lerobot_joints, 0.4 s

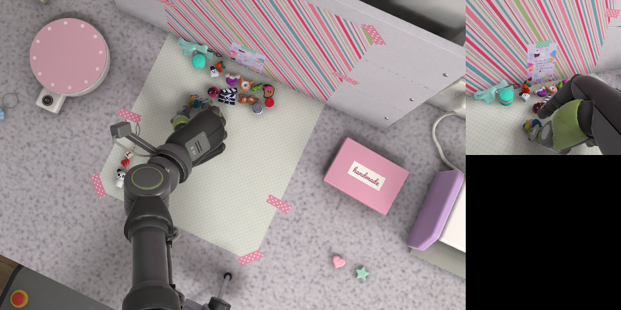R joints 103 30 38 80 38 32 -27, 660 -138 789, 40 41 -82, 72 -69 0, 7, tips 16 34 113, 19 65 113, 6 50 71, -12 46 64, -26 44 58. Torso joints 722. Camera 543 -262 1673, 8 4 -100, 42 -91 0
{"j1.pos": 102.9, "j2.pos": 30.2, "j3.pos": 38.4, "j4.pos": 80.3, "j5.pos": 38.1, "j6.pos": 31.9, "j7.pos": -26.7, "grip.pos": 9, "thumb_x.pos": 16.2, "thumb_y.pos": 34.1, "thumb_z.pos": 113.4, "index_x.pos": 18.8, "index_y.pos": 65.2, "index_z.pos": 112.6, "middle_x.pos": 6.3, "middle_y.pos": 49.9, "middle_z.pos": 70.7, "ring_x.pos": -12.0, "ring_y.pos": 45.9, "ring_z.pos": 63.6, "little_x.pos": -26.0, "little_y.pos": 43.8, "little_z.pos": 57.9, "t1.pos": 721.8}

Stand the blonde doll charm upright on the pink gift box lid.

{"j1.pos": 103.0, "j2.pos": 28.6, "j3.pos": 37.0, "j4.pos": 77.3, "j5.pos": 46.4, "j6.pos": 28.2, "j7.pos": -31.3, "grip.pos": 18, "thumb_x.pos": 16.6, "thumb_y.pos": 29.8, "thumb_z.pos": 112.9, "index_x.pos": 18.4, "index_y.pos": 71.2, "index_z.pos": 112.9, "middle_x.pos": 6.4, "middle_y.pos": 49.9, "middle_z.pos": 70.8, "ring_x.pos": -12.0, "ring_y.pos": 45.9, "ring_z.pos": 63.7, "little_x.pos": -26.0, "little_y.pos": 43.8, "little_z.pos": 58.0, "t1.pos": 721.9}
